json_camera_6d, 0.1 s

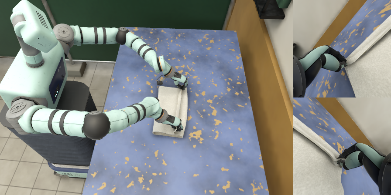R 139 148 1040, 18 59 79, 94 13 -31, 0, tips 14 38 102, 18 44 104, 5 49 105. L 190 -52 1174, 19 57 80, -97 0 23, 0, tips 14 -39 102, 18 -47 105, 4 -39 101. Base. Camera 979, -4 -57 -82
{"right": {"position": [0.139, 0.148, 1.040], "rotation": [0.284, -0.796, 0.535, 0.942, 0.129, -0.309], "gripper": 0.000, "thumb": [0.014, 0.038, 0.102], "index": [0.018, 0.044, 0.104], "middle": [0.005, 0.049, 0.105]}, "left": {"position": [0.190, -0.052, 1.174], "rotation": [-0.135, 0.820, -0.556, -0.972, -0.001, 0.234], "gripper": 0.000, "thumb": [0.014, -0.039, 0.102], "index": [0.018, -0.047, 0.105], "middle": [0.004, -0.039, 0.101]}, "base": [0.000, 0.000, 0.000]}

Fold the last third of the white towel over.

{"right": {"position": [0.140, 0.151, 1.044], "rotation": [0.279, -0.796, 0.537, 0.942, 0.119, -0.312], "gripper": 0.000, "thumb": [0.018, 0.067, 0.084], "index": [0.016, 0.024, 0.092], "middle": [0.004, 0.037, 0.098]}, "left": {"position": [0.190, -0.050, 1.178], "rotation": [-0.135, 0.820, -0.556, -0.972, -0.001, 0.235], "gripper": 0.000, "thumb": [0.018, -0.069, 0.082], "index": [0.016, -0.022, 0.092], "middle": [0.005, -0.036, 0.099]}, "base": [0.000, 0.000, 0.000]}
